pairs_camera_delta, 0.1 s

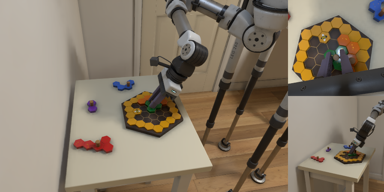R 31 21 768, -54 67 51, -7 -64 77, 20. Camera 1390, 4 -77 -63

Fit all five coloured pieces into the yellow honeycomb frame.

position x=+0 y=-8 z=-6 rotation rx=-0.1 ry=+0.0 rz=-0.1
